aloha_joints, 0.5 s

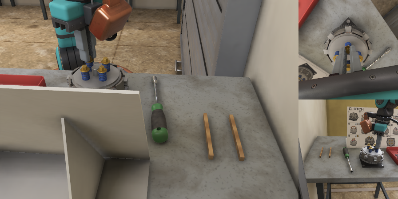R joints -19 -8 113 0 75 -34, 540 166 116, 0 0 -100, -80 60 0, 9. Camera 1064 285 391, -79 2 -61, 3 100 0
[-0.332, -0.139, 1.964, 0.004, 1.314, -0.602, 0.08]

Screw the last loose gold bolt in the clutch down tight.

[-0.331, -0.140, 1.965, 0.006, 1.311, 0.673, 0.00]
